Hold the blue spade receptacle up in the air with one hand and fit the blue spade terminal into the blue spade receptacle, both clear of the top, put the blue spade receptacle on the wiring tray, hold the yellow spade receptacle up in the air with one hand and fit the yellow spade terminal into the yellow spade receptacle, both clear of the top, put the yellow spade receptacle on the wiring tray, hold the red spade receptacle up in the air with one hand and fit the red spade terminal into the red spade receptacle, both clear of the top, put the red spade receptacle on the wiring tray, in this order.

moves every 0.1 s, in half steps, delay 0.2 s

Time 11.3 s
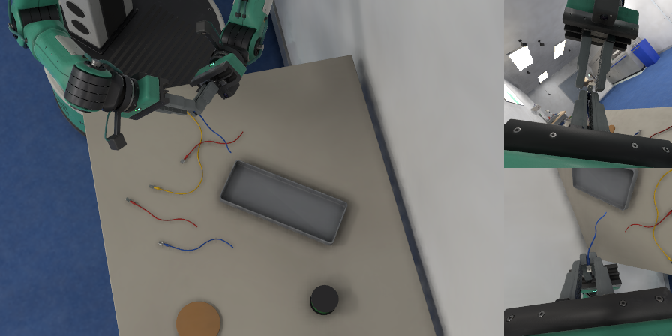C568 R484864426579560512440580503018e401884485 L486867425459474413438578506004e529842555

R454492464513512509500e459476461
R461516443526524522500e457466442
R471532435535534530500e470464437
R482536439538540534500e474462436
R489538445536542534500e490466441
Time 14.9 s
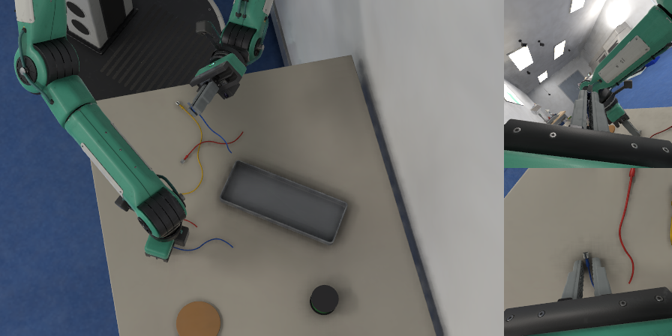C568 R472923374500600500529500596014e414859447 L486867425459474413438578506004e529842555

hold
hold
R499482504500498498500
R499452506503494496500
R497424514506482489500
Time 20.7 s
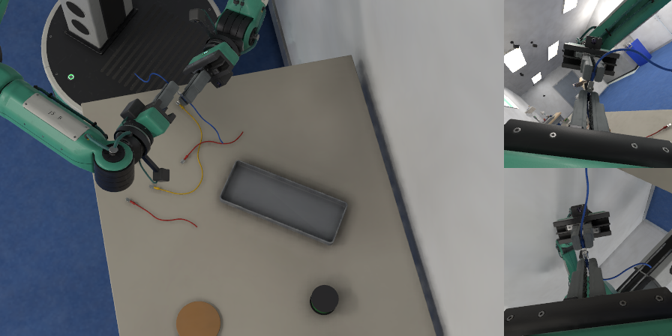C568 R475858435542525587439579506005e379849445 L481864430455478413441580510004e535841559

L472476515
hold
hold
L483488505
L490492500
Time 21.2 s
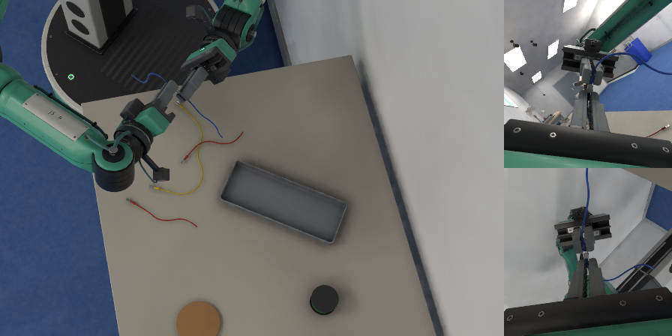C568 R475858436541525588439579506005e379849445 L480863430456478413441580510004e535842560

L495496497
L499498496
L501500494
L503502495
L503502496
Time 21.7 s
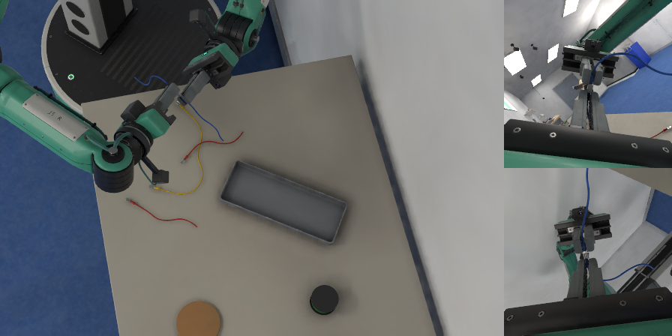C568 R476859434543527586439579506005e379849445 L481864429453476415440580510004e533840557

hold
hold
hold
L500498502
L499496504502498500515
L497496504
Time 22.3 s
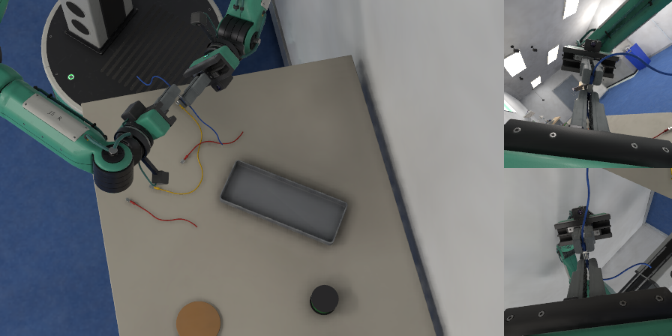C568 R476859434544527586439579506005e379849445 L481864428453475415441580510004e533840557

hold
hold
hold
hold
L501498506
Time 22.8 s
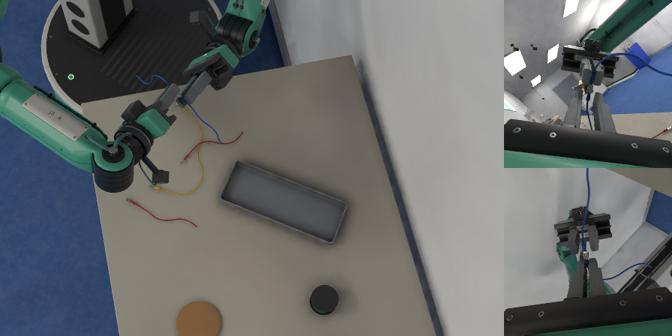C568 R476859435543527586439579506005e379849445 L480864428453476415440580510019e533840557

L508506520
R500496500 L516518534500500500506e517504516
R504494480498500500500 L516528532
R514496460492500498500 L510528518
R539514449474498497500 L502520509
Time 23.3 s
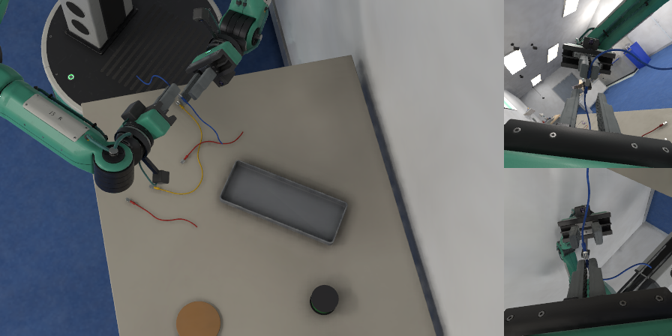C568 R477859432543527586439579506005e380849444 L483868434454476415440580510025e536841560

R564534448454498497500 L499506504
R579542451442496496500
R582544458436494495500
R579546461435490497500e571492482
R577548461434488501500e572494486
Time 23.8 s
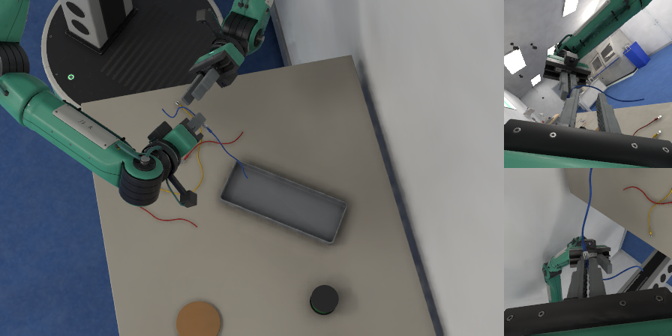C568 R493868419542556571443577472005e397846437 L484870434454476415440579510025e535842561

R580548459434486503500
R579550461436484503500
R575558464437480508500
R566566467437480509500
R557574473438478514500
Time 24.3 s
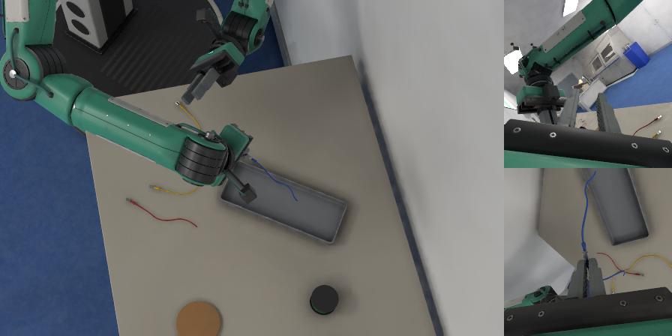C568 R515884407530590531450542424005e415843434 L484870434454476415440579510025e535842561

R545584479442478515500
R532594484452480515500
R520600492467486512500
R508586500482492507500e529528526
R502566502
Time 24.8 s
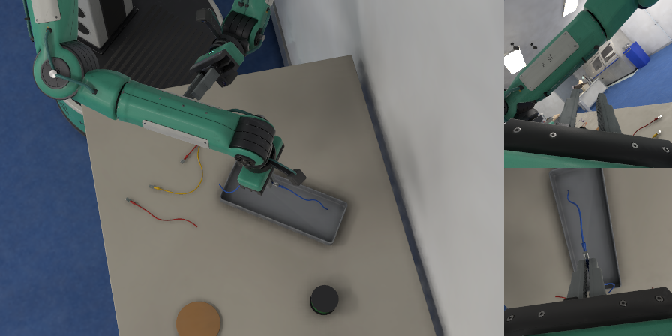C568 R525908401516599496462502407005e428845437 L484870434454476415440579510025e535842561

R499536504
R499510504
R497498504498500500500
hold
hold
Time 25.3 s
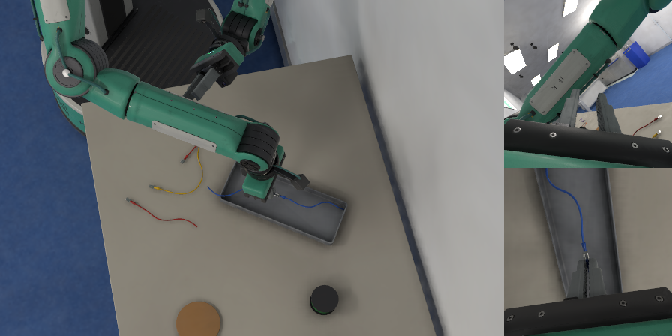C568 R525914402516598494463500407005e430849440 L483870434453476415440579510025e535842561

hold
hold
R499500504
R499506504
R500510502
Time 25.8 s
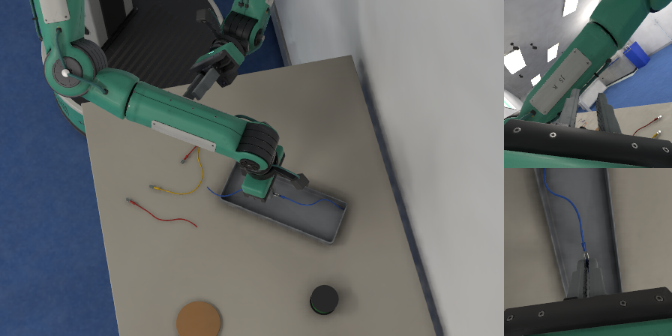C568 R525915402516598494463500407005e430849440 L483870434454476415440579510025e535842561

R500508502
R500506502
R499508504
R499508504
R499506504
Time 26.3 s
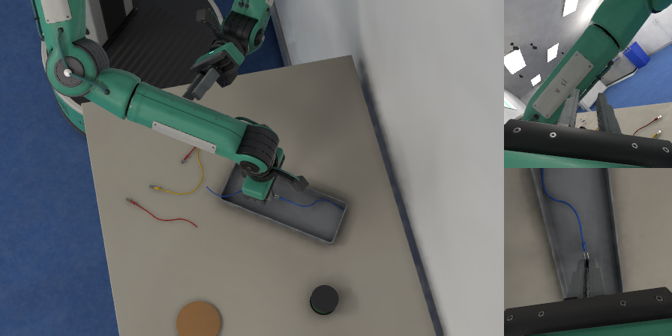C568 R525918402516598494463500407005e431850440 L483870434453476415440579510025e535842561

R499504504
R499504504
R500504502
R500504502
R499504504
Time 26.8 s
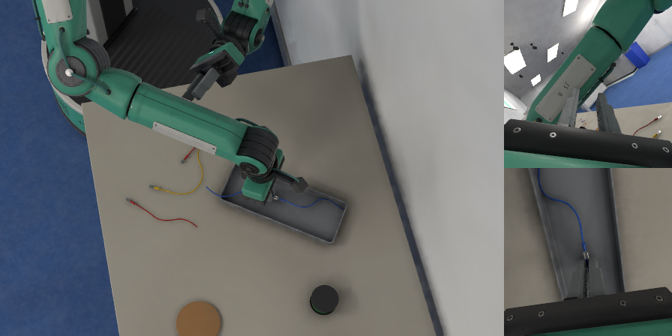C568 R525920402516598494463500407005e431850441 L483870434453476415440579510025e535842561

R499504504
R500504502
R500502502
R500502502
R497504504
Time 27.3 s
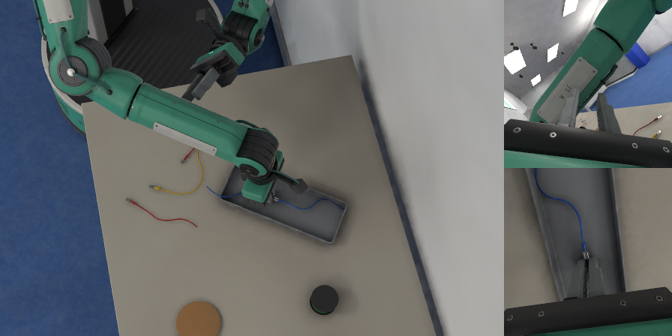C568 R525921402516598494463500407005e432851442 L483870434453476415440579510025e535842561

R497504504
R499496504
hold
R500498502
hold
hold
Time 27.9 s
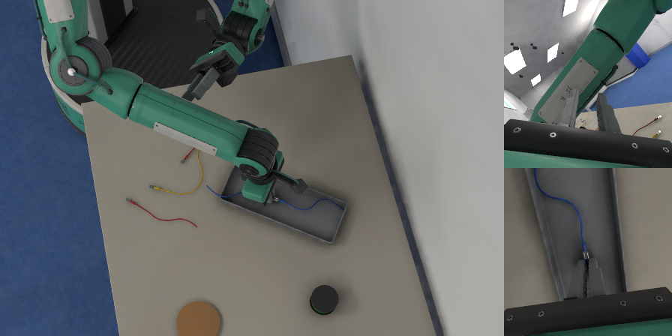C568 R525922402516598494463500407005e432851442 L483870434453476415440579510025e535842560

hold
R498494502
R498494502500500500511
hold
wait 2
R499496504
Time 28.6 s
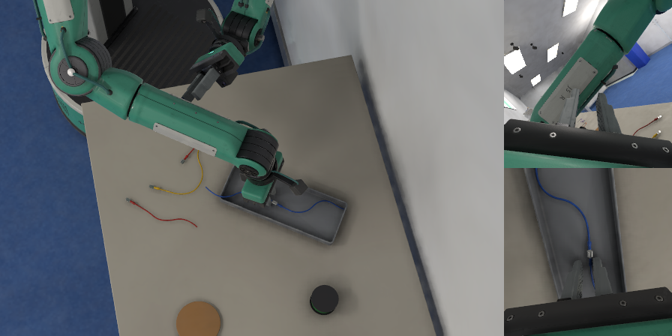C568 R525922402516598494463500407016e431851442 L483870434453476415440579510025e535842560

hold
hold
R495466505
R486436507503494496516
R469426514510474490500
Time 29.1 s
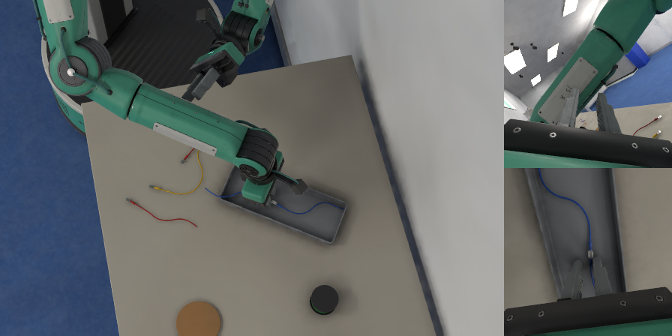C568 R524917402517598494463501407017e430850441 L484870434454476415440579510025e535842561

R448434522518452483500
R435448527521442476500
R428464532520440471500
R426476534519440467500
R426482534518440463500
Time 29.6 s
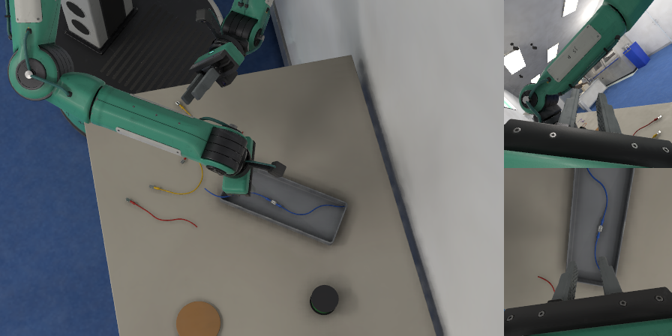C568 R511905407530594517503517401032e409845435 L483870434453476415440580510025e535842561

R426490534514444460500e428504514
R423494535513446458500e435510519
R423500535512448453500
R424508533512450451500
R424522533510456451500
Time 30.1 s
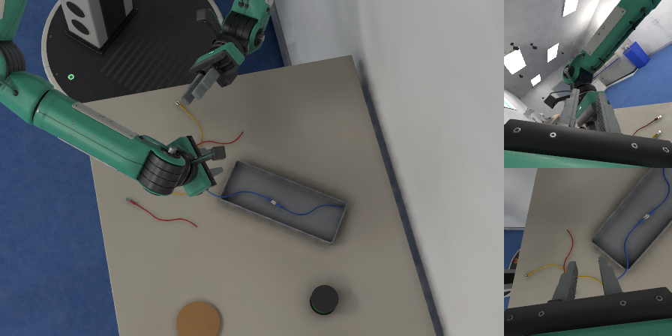C568 R489903417546573551561515423032e389845439 L483870434453476415440580510025e535842561

R430536531507464456500
R454548523504480472500
R479550514502492490500
R494532507
hold
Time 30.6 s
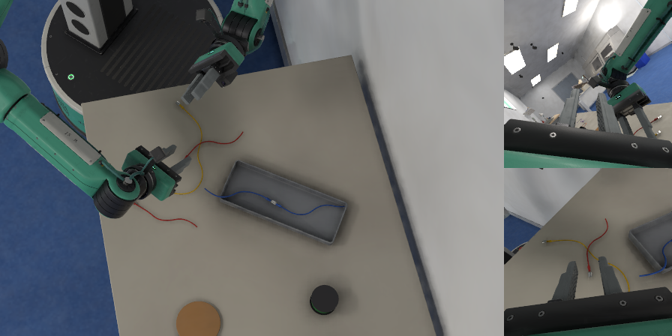C568 R477912422551557564578500438032e383851445 L483870434453476415440580510025e535842561

R500498502
hold
R499500504500500500482
R504514509
R507530514
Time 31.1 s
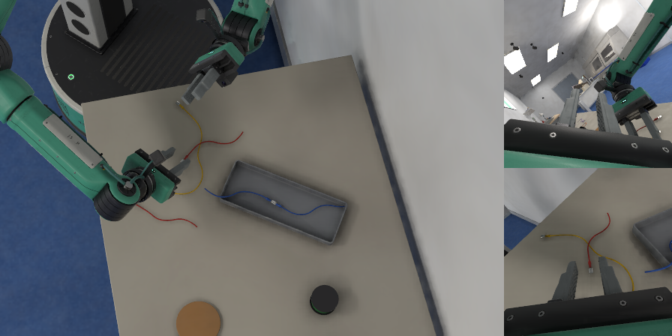C568 R477914422551557564579500438026e384852445 L483870434453476415440580510025e535842561

R506534511498500500500
R502528509
R501514504
hold
R500500502
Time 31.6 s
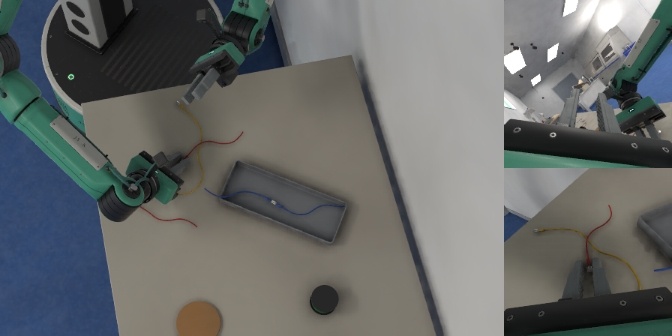C568 R478921423551557564579500438014e387855447 L483870434454476415440580510025e535842561

hold
R500500502500500500486
hold
hold
hold
R500496502
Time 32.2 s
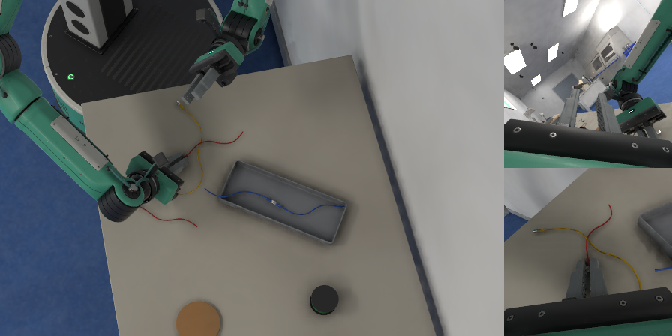C568 R478921423551557565579500438007e387855447 L483870434454476415440579510025e535842560

R496470497498500500500
R491438492498502500500
R486404479498512502500
R483388466497524504500
R476390440494542507500
